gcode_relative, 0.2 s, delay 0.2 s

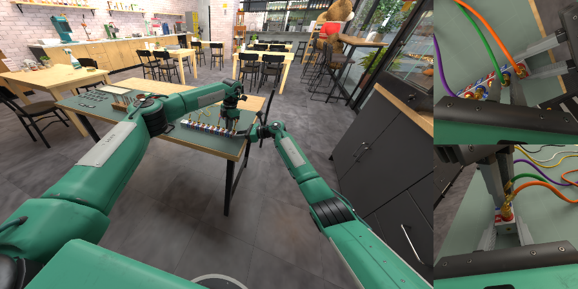R 768 89 20, 12 92 -38, 99 -13 0, 35. L 778 130 50, -1 0 -100, -76 -65 1, 15. Camera 139 23 474, 74 20 -64, 26 -97 0

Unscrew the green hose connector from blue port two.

T1 G91 G1 X0.0 Y0.0 Z0.0 A0.0 B0.0 C0.0 S24.4
T2 G91 G1 X0.0 Y0.0 Z0.0 A0.3 B0.1 C24.2 S8.2
